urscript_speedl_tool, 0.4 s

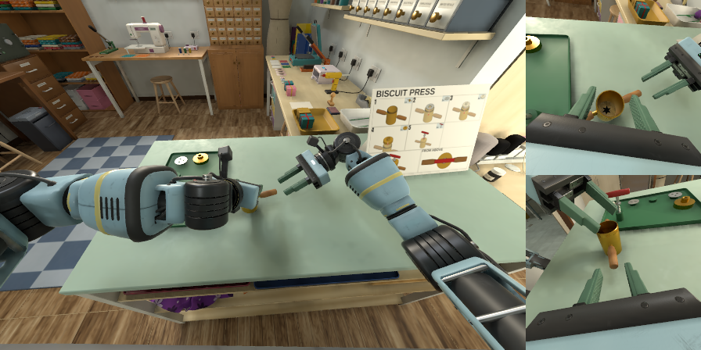R 68 410 356, -83 49 -26, -30 0 95, 40. L -43 371 321, 23 64 73, 95 0 -30, 60. Base. Camera 470, 0 71 70, 100 0 0

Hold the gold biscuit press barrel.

speedl(in_tool([0.009, 0.002, 0.078, 0.02, 0.02, -0.02]), a=5) # right
rq_move(172) # right
speedl(in_tool([0.038, -0.125, -0.113, -0.04, -0.43, 0.04]), a=5) # left
rq_move(122) # left
set_base([0.000, 0.000, 0.000])
